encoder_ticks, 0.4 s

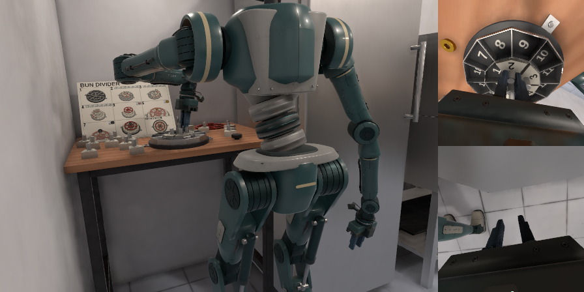R joints -9 29 -57 22 16 15 -138, 77 -428 442, 24 2 -97, 7 -100 0, 30. L joints 82 33 -92 96 -99 95 -11, 459 164 938, -6 18 -98, -96 -28 0, 15. Torso joints 440. Base. Camera -743 468 1131, 91 -35 -22, -36 -93 -4
1951,2376,1396,2299,2234,2222,478,30,2978,2427,1002,3135,916,3129,1925,15,440,0,0,2048

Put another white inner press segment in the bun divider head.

1951,2376,1396,2299,2234,2223,478,30,2978,2426,1000,3139,912,3130,1930,30,440,0,0,2048
